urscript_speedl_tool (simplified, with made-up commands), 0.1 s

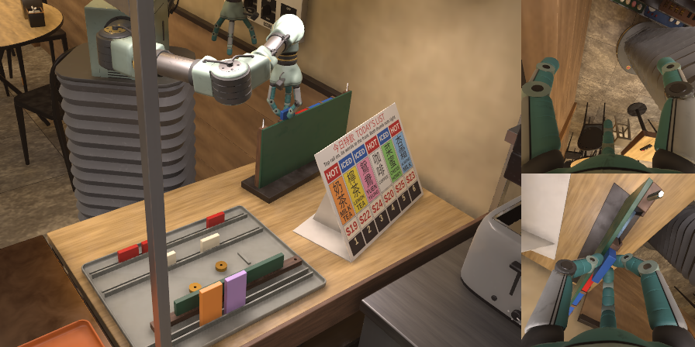R 108 735 1481, 5 100 -6, -72 8 69, 13, tips 0 -16 147, 11 8 146, -12 7 146. L -63 686 1901, 0 100 0, -9 0 -100, 142, tips 0 82 147, 71 -41 147, -71 -41 147. Base. Camera 974, 3 54 84, 100 -5 0

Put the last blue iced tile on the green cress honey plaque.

right: speedl(in_tool([0.006, 0.005, 0.009, 0.00, 0.00, 0.00]), a=5)
right: rq_move(255)
right: set_thumb([0.000, 0.000, 0.000])
right: set_index([0.000, 0.000, 0.000])
right: set_middle([0.000, 0.000, 0.000])
left: speedl(in_tool([0.000, 0.000, 0.000, 0.00, 0.00, 0.00]), a=5)
left: rq_move(0)
left: set_thumb([0.000, 0.000, 0.000])
left: set_index([0.000, 0.000, 0.000])
left: set_middle([0.000, 0.000, 0.000])
set_base([0.000, 0.000, 0.00])
